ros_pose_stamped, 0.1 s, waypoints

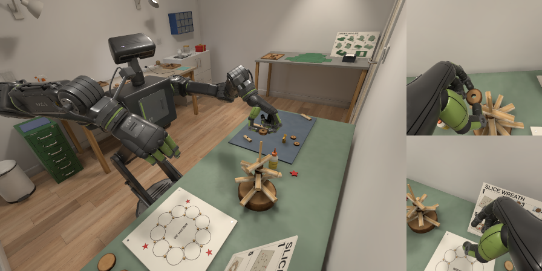R 521 -299 378, 1 43 -90, 100 0 1, 18, tips 15 23 124, 15 70 125, 6 43 75, -10 40 66, -21 39 60. L 651 9 292, 15 -43 -89, -95 -32 -1, 15, tips 18 -25 106, 17 -67 108, 6 -44 71, -10 -41 62, -21 -39 57. Base. Camera 841 -543 671, -53 64 -55, 80 59 -9
right_pose: {position: {x: 0.5208, y: -0.2993, z: 0.3778}, orientation: {x: -0.691, y: -0.689, z: -0.160, w: 0.151}}
right_gripper: {position: 0.0182}
right_thumb: {thumb_x: 0.0149, thumb_y: 0.0235, thumb_z: 0.1241}
right_index: {index_x: 0.0153, index_y: 0.0699, index_z: 0.1253}
right_middle: {middle_x: 0.0062, middle_y: 0.0435, middle_z: 0.0747}
right_ring: {ring_x: -0.0097, ring_y: 0.0401, ring_z: 0.0660}
right_little: {little_x: -0.0212, little_y: 0.0393, little_z: 0.0596}
left_pose: {position: {x: 0.6512, y: 0.0094, z: 0.2918}, orientation: {x: 0.788, y: -0.569, z: 0.192, w: 0.135}}
left_gripper: {position: 0.0152}
left_thumb: {thumb_x: 0.0176, thumb_y: -0.0248, thumb_z: 0.1059}
left_index: {index_x: 0.0173, index_y: -0.0665, index_z: 0.1076}
left_middle: {middle_x: 0.0061, middle_y: -0.0436, middle_z: 0.0705}
left_ring: {ring_x: -0.0097, ring_y: -0.0409, ring_z: 0.0623}
left_little: {little_x: -0.0209, little_y: -0.0393, little_z: 0.0567}
base: {forward: 0.0000, left: 0.0000, turn_left: 0.000}

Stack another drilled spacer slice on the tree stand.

right_pose: {position: {x: 0.5209, y: -0.2993, z: 0.3777}, orientation: {x: -0.688, y: -0.690, z: -0.163, w: 0.152}}
right_gripper: {position: 0.0179}
right_thumb: {thumb_x: 0.0148, thumb_y: 0.0237, thumb_z: 0.1244}
right_index: {index_x: 0.0151, index_y: 0.0701, index_z: 0.1253}
right_middle: {middle_x: 0.0060, middle_y: 0.0434, middle_z: 0.0740}
right_ring: {ring_x: -0.0098, ring_y: 0.0399, ring_z: 0.0659}
right_little: {little_x: -0.0215, little_y: 0.0394, little_z: 0.0597}
left_pose: {position: {x: 0.6525, y: 0.0077, z: 0.2918}, orientation: {x: 0.788, y: -0.569, z: 0.191, w: 0.135}}
left_gripper: {position: 0.0149}
left_thumb: {thumb_x: 0.0165, thumb_y: -0.0250, thumb_z: 0.1058}
left_index: {index_x: 0.0173, index_y: -0.0648, index_z: 0.1066}
left_middle: {middle_x: 0.0061, middle_y: -0.0435, middle_z: 0.0714}
left_ring: {ring_x: -0.0098, ring_y: -0.0402, ring_z: 0.0627}
left_little: {little_x: -0.0205, little_y: -0.0392, little_z: 0.0566}
base: {forward: 0.0001, left: -0.0004, turn_left: 0.001}
